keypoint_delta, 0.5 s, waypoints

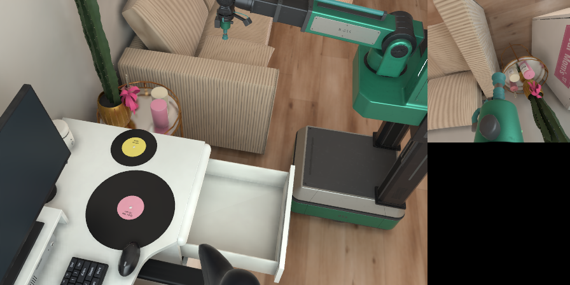R 47 1024 1299, 0 100 0, -21 0 -98, 40. Camera 1949, 0 80 60, 100 0 0

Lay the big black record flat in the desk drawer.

R488504473
